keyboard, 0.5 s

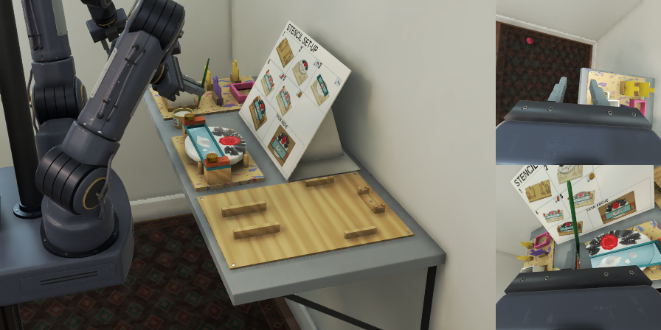R -129 665 1664, 71 54 45, 23 42 -88, 5. L -390 674 2026, 8 84 54, 92 -27 28, 45. Base. Camera 838, -1 47 88, 100 1 0

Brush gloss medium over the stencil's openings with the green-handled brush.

R> d7 f41 s40 i5 e1 l2 x4
